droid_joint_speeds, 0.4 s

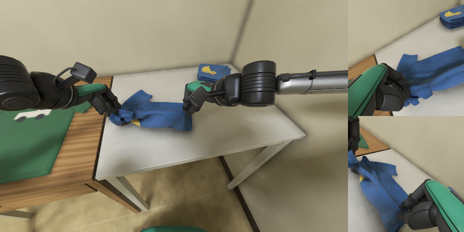R joints 130 53 -118 131 55 -43 76, 483 -43 108, 10 23 -97, 90 40 19, 0, tips 15 38 125, 22 50 126, 5 47 126, -12 47 122, -27 49 110. L joints 68 78 -50 138 62 -67 69, 466 181 113, 3 -29 -96, -100 -5 -2, 0, tips 18 -54 119, 22 -64 127, 4 -52 124, -12 -50 122, -28 -52 109. Torso joints 166. Base. Head 0 34. Camera 186 0 406, 68 0 -74, 0 -100 0

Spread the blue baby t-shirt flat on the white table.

[-0.07, 0.11, -0.09, 0.14, 0.01, 0.02, -0.12, 1.00, 0.000, 0.000, 0.000, 0.000, 0.000, 0.000, 0.000, 0.000, 0.000, 0.000, 0.000, 0.000, 0.000, 0.000, 0.000, -0.12, 0.11, -0.05, 0.10, 0.15, 0.13, -0.11, 1.00, 0.000, 0.000, 0.000, 0.000, 0.000, 0.000, 0.000, 0.000, 0.000, 0.000, 0.000, 0.000, 0.000, 0.000, 0.000, 0.000, 0.000, 0.000, 0.000, 0.00, 0.00]
